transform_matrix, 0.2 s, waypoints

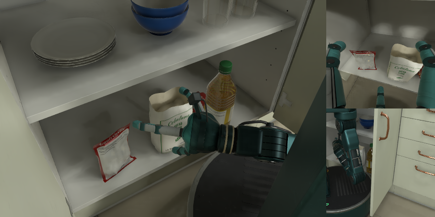R 94 346 232, 46 81 -36, 67 -59 -46, 148, tips 0 -90 149, 78 45 149, -78 45 150. Camera -367 229 739, 69 19 -69, 25 -97 -2
matrix: 0.584 0.667 0.462 0.094 0.028 -0.585 0.810 0.346 0.811 -0.461 -0.361 0.232; gripper: 0.148; thumb: 0.000 -0.090 0.149; index: 0.078 0.045 0.149; middle: -0.078 0.045 0.150

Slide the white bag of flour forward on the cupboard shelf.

matrix: 0.583 0.675 0.452 0.090 0.031 -0.575 0.818 0.346 0.812 -0.462 -0.356 0.235; thumb: 0.000 -0.091 0.149; index: 0.078 0.045 0.150; middle: -0.077 0.045 0.150
